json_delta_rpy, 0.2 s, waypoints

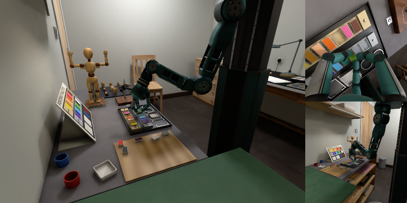R 417 -237 847, -6 -34 -94, -94 -31 17, 18, tips 0 -21 152, 8 5 148, -19 11 153. Base. Camera 795 501 1215, -50 -78 -37, -84 54 -1

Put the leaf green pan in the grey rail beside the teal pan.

{"arm": {"position": {"x": -1.2, "y": -1.0, "z": -3.3}, "rotation": {"roll": 0.0, "pitch": 0.0, "yaw": -0.5}, "grip": 0.02, "thumb": {"thumb_x": 0.0, "thumb_y": 8.6, "thumb_z": -3.4}, "index": {"index_x": -0.4, "index_y": 0.0, "index_z": -0.2}, "middle": {"middle_x": 10.5, "middle_y": -6.5, "middle_z": -5.0}}}
